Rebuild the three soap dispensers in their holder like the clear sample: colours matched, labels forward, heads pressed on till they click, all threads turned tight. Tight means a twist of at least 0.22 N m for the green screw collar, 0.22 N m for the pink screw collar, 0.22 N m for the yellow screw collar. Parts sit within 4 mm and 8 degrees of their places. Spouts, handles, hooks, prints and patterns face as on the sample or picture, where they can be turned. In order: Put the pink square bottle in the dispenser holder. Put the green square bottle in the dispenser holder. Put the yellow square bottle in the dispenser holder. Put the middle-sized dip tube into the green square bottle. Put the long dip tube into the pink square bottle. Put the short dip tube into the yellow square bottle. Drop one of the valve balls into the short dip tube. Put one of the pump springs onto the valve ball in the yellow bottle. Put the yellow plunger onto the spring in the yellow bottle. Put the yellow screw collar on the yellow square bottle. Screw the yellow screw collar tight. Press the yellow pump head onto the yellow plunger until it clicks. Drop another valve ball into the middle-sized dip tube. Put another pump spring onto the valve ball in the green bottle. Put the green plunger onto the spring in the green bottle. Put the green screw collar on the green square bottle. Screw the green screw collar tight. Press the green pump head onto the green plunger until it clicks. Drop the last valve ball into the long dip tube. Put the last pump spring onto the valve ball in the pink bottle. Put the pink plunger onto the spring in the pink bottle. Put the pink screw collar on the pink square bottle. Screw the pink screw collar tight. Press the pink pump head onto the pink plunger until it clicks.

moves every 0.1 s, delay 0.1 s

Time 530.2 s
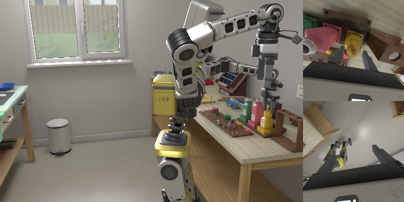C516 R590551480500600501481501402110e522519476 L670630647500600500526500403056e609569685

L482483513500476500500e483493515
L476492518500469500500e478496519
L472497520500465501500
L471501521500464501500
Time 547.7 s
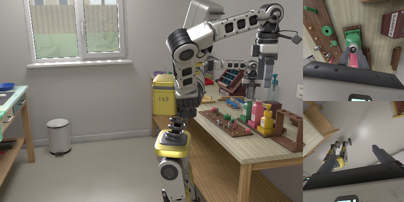C516 R590551480500600501481501402110e522519476 L659627697500600500599500483035e587571701

L499499500
L497493499
L492488497500501500500
L478492492500503500500
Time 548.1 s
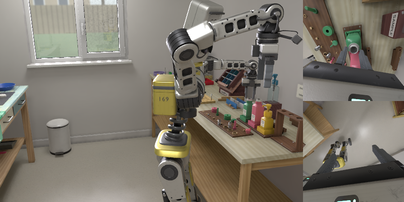C516 R590551481500600501481501402110e522519476 L659626697500600501599500483035e587571701

L464502488500505501500
L456512486499506501500
L453519485499506500500
L453523485500506500500
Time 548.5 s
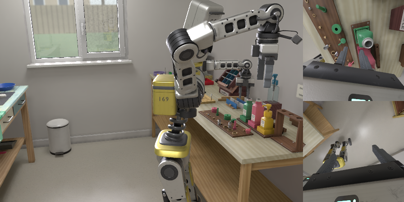C516 R590551480500600501481501402110e522519476 L645626693500600500597500476035e575574706

L454525485500506501500
L455527484499506501500e461511502
L457528485499506500500e462511500
L459529486500507500500e466507498
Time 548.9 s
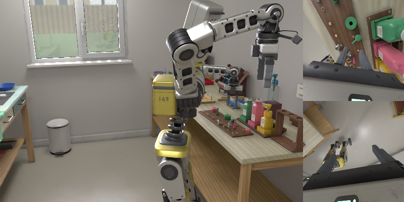C516 R590551480500600501481501402110e522519476 L625637686500600500595500468035e557578708

L461530487500506501500e470503497
L471526490500505500500
L481520494500503500500
L491511497
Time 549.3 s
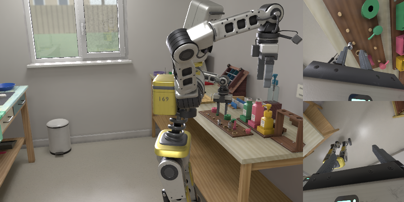C516 R590551480500600501481501402110e522519476 L609649681500600501591500459035e544580707

L498504499
hold
hold
hold
